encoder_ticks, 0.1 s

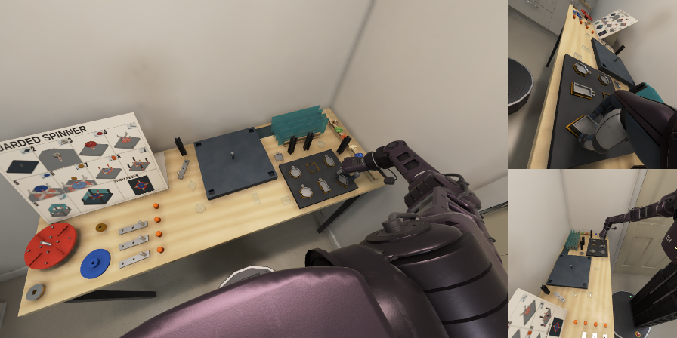R joints 15 57 -26 41 114 -68 -108, 359 -475 885, 0 0 -100, 54 84 0, 16, tips 14 20 104, 12 59 105, 5 38 53, -9 36 47, -18 35 42. Torso joints 847. Base. Camera 116 -27 1554, 50 -17 -85, -33 -95 0
2221,2701,1756,2518,3340,1272,820,16,14,20,104,12,59,105,5,38,53,-9,36,47,-18,35,42,847,0,0,2048

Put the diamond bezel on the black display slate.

2229,2693,1753,2502,3335,1269,810,1,15,32,102,14,47,103,5,38,53,-9,36,46,-18,35,43,847,0,0,2048
